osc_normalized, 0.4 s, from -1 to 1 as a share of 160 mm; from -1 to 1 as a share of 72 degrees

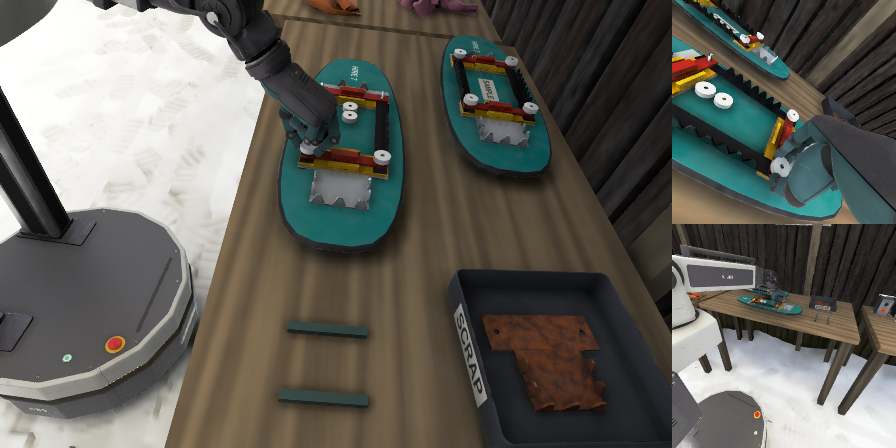R 650 -85 918, -1 1 -100, 99 -12 -1, 19, tips 15 30 122, 23 64 123, 7 66 123, -8 28 65, -17 31 57. Base. Camera 705 -640 1338, 1 68 -73, 99 10 10

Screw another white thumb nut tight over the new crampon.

[0.006, -0.001, 0.002, -0.007, 0.001, -0.624, 0.90, 0.000, 0.000, 0.000, 0.000, 0.000, 0.000, 0.000, 0.000, 0.000, 0.000, 0.000, 0.000, 0.000, 0.000, 0.000, 0.000, 0.000, 0.000]
